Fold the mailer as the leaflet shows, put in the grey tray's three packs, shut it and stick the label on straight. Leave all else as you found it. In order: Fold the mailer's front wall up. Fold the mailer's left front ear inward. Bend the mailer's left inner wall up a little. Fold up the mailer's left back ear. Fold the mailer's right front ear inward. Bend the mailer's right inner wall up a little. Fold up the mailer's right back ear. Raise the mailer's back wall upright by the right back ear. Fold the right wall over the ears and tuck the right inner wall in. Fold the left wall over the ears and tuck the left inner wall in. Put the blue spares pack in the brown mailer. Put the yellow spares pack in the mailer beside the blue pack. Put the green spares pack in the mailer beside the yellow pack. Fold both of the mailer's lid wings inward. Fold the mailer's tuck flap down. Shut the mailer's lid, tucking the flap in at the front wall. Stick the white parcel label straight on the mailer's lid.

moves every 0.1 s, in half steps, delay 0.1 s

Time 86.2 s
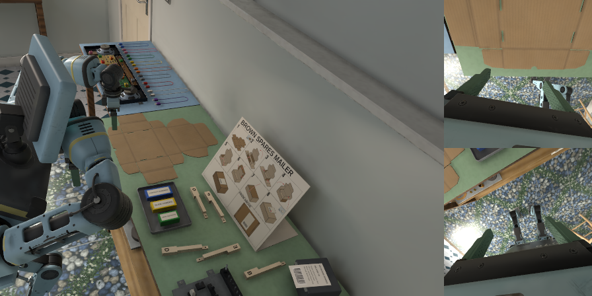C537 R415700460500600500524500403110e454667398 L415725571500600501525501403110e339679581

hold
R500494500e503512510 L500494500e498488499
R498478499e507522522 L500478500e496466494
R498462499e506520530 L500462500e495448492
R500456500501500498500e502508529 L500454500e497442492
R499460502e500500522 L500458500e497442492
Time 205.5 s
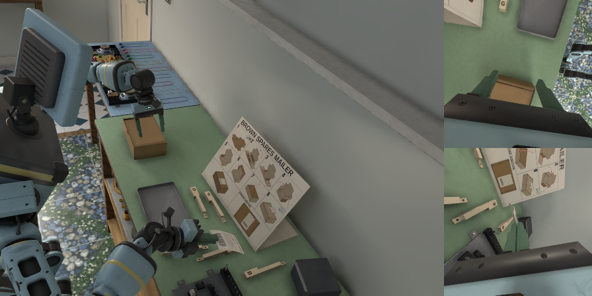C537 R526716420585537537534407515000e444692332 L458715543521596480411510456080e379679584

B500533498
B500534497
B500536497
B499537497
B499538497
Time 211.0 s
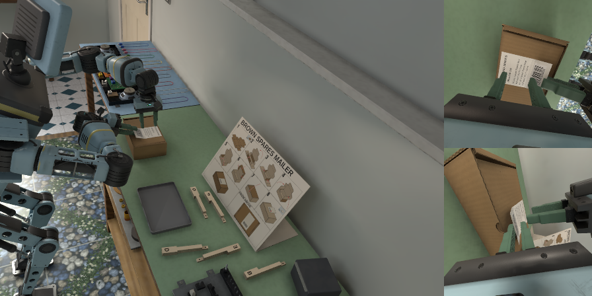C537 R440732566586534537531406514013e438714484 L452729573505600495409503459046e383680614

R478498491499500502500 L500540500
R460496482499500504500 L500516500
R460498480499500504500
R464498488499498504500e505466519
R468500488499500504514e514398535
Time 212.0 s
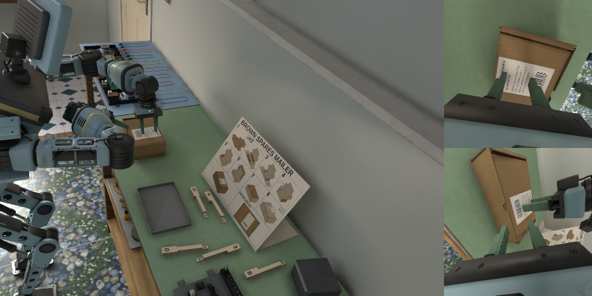C537 R431727555575558532554419523040e442692482 L452734572506600495409503459046e383683614

R507478464482500540500e504472444 L489522496
R505488476490500526500e503492465 L498520499
Re501496487 L500514500e500502500
L500504500
R502502501498500499500 L496490499
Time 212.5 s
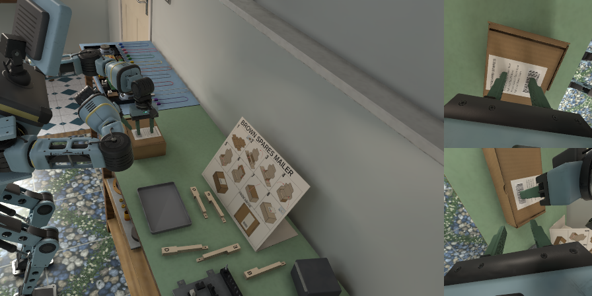C537 R432722548554581524575441531050e443683470 L448735571506600495409504459046e382683617

R502502501 L485488494
L475496488
L476512489
L490522494
L500518500
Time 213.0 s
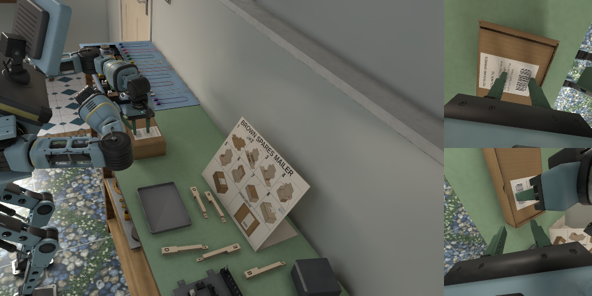C537 R433722548554581523574441532050e443683470 L444735569506600495409503459046e381683619

R500502500 L500512500
L498484506
L494448515498498499511e488470515
L482432547494498493500e465464551
L463444580491500490511e441480587
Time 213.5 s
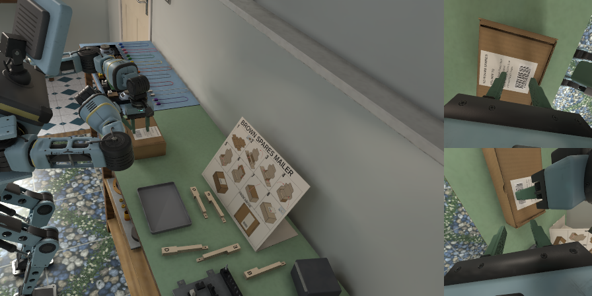C537 R433722548554581523574441532050e443683470 L444731570506600495409503458055e380681620

L452460602488500491500e423496601
L453466606487498491509e413500597
L453468604487498489500
L453466600489500489504
L459474585492500493500
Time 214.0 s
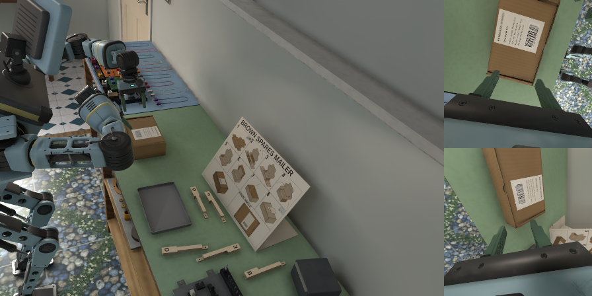C537 R433722548554581523574441532050e443683470 L432719595516597485410508456076e359678644

L470480566493500495500
L484488537
L495496513498500499500
L500500500
hold
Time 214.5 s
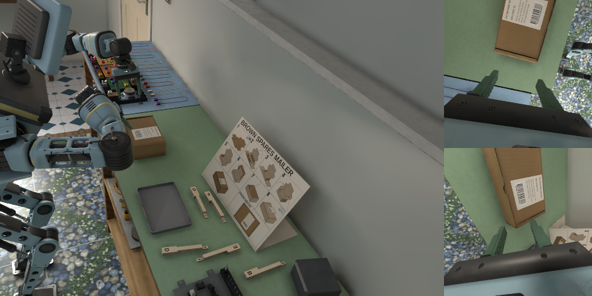C537 R433722548554581523574441532050e443683470 L425714609521596479411510456080e347680653

hold
R501480475501500509516 L484474509500500500512
R501460447500500517538 L468450518500500500520e470472510
R502446428502498522500 L463442518
R500444423501498524530 L468452516
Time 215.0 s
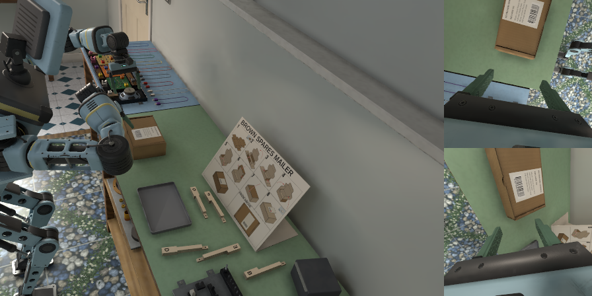C537 R433717541547585524579447532077e443682463 L420708611521596479411510456100e343678654

R502450434500500522500 L481472510
R502462451500500517500
R502480473500500511500
hold
R500500500
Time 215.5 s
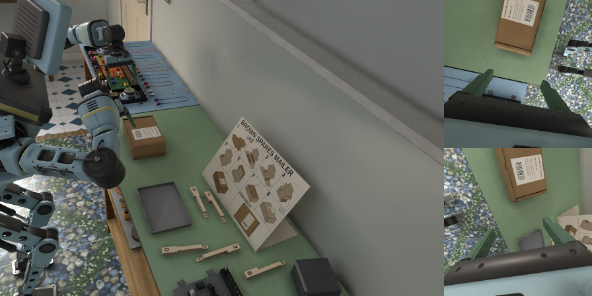C537 R433707527533591525586460532100e440679445 L417703613521596479411510456100e340675655

R499500502
hold
hold
hold
hold
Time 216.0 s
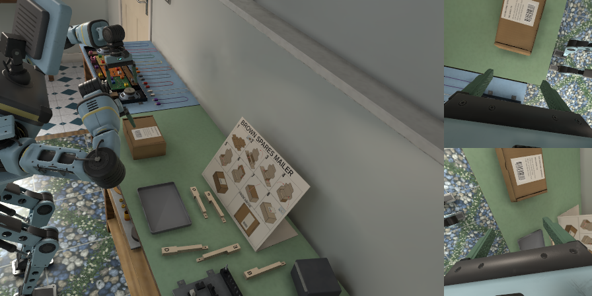C537 R433707528533591525586460532100e440679445 L417703613521596479411510456100e340675655

hold
hold
hold
hold
hold
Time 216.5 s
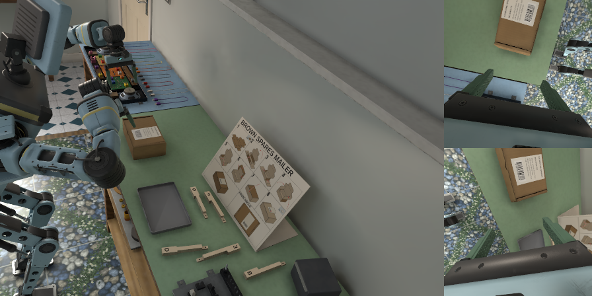C537 R433707528533591525586460532100e440679445 L417703613521596479411510456100e340675655

done
